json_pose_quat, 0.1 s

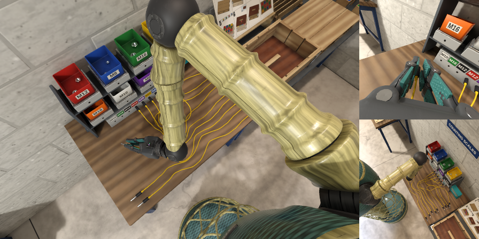R 652 0 109, 78 44 -44, 49 -87 -1, 12. Camera 306 33 984, 29 -28 -92, -72 -70 -2
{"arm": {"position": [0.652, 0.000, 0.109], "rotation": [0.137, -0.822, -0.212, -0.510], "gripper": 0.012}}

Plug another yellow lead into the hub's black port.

{"arm": {"position": [0.670, -0.021, 0.109], "rotation": [0.093, -0.837, -0.149, -0.519], "gripper": 0.000}}
